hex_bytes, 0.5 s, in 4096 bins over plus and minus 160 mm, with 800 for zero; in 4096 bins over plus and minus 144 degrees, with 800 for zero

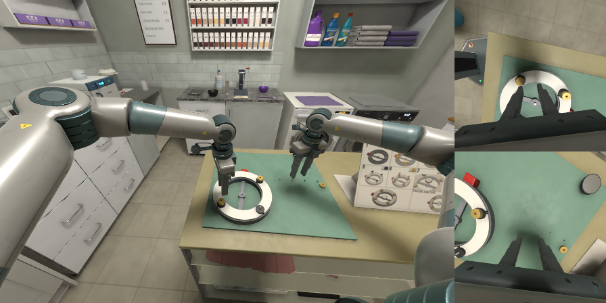R 317 485 484, 0 100 -1, 96 0 27, 44. L -17 473 396, 0 100 0, -28 0 96, 38. Base. Camera 1417, 0 60 80, 100 0 0

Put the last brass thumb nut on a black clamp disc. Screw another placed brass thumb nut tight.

668BBD8E47FB801633A756E79828108038014D4A8C800800800
